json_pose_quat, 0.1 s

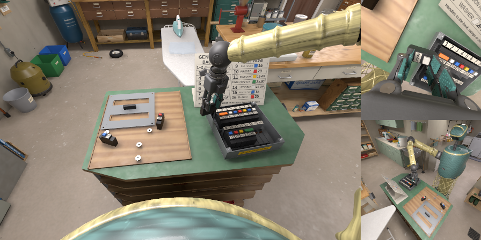R 673 -151 1066, 0 1 -100, 37 -93 -1, 41. Base. Head -1 48. Camera 129 -2 1567, 67 -1 -74, -2 -100 0
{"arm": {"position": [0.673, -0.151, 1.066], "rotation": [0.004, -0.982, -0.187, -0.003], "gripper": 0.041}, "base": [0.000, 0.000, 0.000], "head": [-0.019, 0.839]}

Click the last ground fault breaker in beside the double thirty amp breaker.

{"arm": {"position": [0.656, -0.216, 1.065], "rotation": [0.000, -0.930, -0.367, -0.001], "gripper": 0.031}}
